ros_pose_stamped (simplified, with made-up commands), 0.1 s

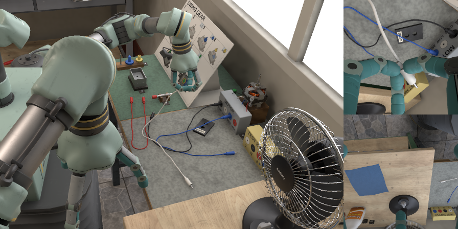R 259 -300 396, -1 0 -100, 34 94 0, 142, tips 0 -82 147, 71 41 147, -71 41 147. L 524 274 176, 23 -6 -97, 32 95 2, 4, tips 0 12 132, 5 -6 132, -5 -8 132. Camera 314 -678 881, 13 75 -65, 99 -11 7
right_pose: {position: {x: 0.2586, y: -0.3002, z: 0.3964}, orientation: {x: -0.174, y: -0.985, z: 0.000, w: 0.004}}
right_gripper: {position: 0.1421}
right_thumb: {thumb_x: 0.0000, thumb_y: -0.0818, thumb_z: 0.1467}
right_index: {index_x: 0.0707, index_y: 0.0408, index_z: 0.1467}
right_middle: {middle_x: -0.0707, middle_y: 0.0408, middle_z: 0.1467}
left_pose: {position: {x: 0.5236, y: 0.2737, z: 0.1758}, orientation: {x: 0.159, y: 0.980, z: -0.010, w: 0.120}}
left_gripper: {position: 0.0040}
left_thumb: {thumb_x: 0.0000, thumb_y: 0.0123, thumb_z: 0.1321}
left_index: {index_x: 0.0054, index_y: -0.0061, index_z: 0.1323}
left_middle: {middle_x: -0.0046, middle_y: -0.0084, middle_z: 0.1319}

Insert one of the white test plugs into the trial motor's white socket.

right_pose: {position: {x: 0.2586, y: -0.3006, z: 0.3963}, orientation: {x: -0.174, y: -0.985, z: 0.000, w: 0.004}}
left_pose: {position: {x: 0.5713, y: 0.3009, z: 0.1247}, orientation: {x: 0.146, y: 0.984, z: 0.098, w: 0.039}}
left_gripper: {position: 0.0226}
left_thumb: {thumb_x: 0.0000, thumb_y: -0.0111, thumb_z: 0.1117}
left_index: {index_x: -0.0216, index_y: 0.0120, index_z: 0.0973}
left_middle: {middle_x: 0.0194, middle_y: 0.0117, middle_z: 0.0989}
